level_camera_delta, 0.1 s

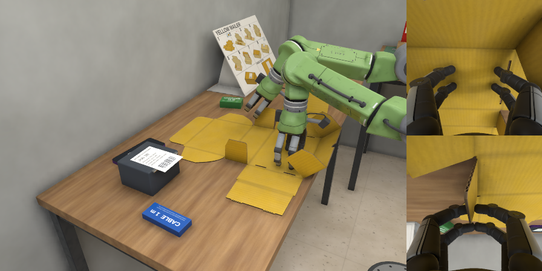R 148 464 986, -43 87 25, -50 0 -87, 0, tips 19 -9 131, 18 7 132, -18 6 131, -18 -6 131. L 221 495 752, -1 100 1, -50 1 -87, 69, tips 18 43 145, 18 -42 145, -18 -43 145, -18 42 145. Base. Camera 512, -2 48 87, 100 5 0

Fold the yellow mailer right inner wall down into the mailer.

R499502501500500500500t500512490i500480484m500482485r500518485 L502516496499501499485t500500500i500504501m500500500r500497502 B500500500
